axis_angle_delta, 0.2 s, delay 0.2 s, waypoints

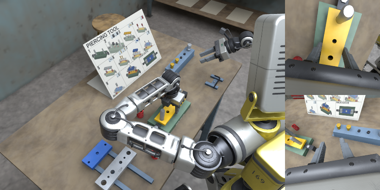R 490 -170 160, 52 64 -57, 78 -63 0, 40. L 376 90 54, 7 -17 -98, -92 -40 0, 56. Base. Camera -149 555 879, 58 -35 -73, -51 -86 0

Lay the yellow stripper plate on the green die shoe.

right position: 0.0 0.0 0.0; rotation: -0.53 0.12 0.84 0.3
left position: 0.0 0.0 -0.1; rotation: 0.64 0.20 0.74 0.7; gripper: 6.6
base: 0.0 0.0 0.0
